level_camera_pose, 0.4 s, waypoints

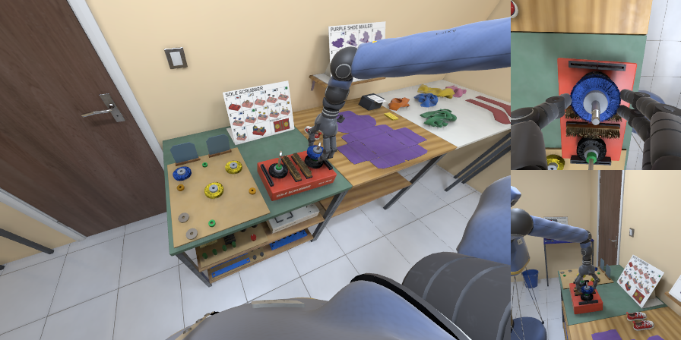R 283 533 618, 0 100 0, 33 0 -94, 80, tips 0 -53 176, 15 50 178, -15 49 178. Head -12 47. Camera 1452, 0 73 68, 100 0 0
R571633405500600500533500406080t500500500i500500500m500500500 E500500

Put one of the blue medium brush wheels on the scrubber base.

R571639405499600500533500406065t500516498i500486499m500487499
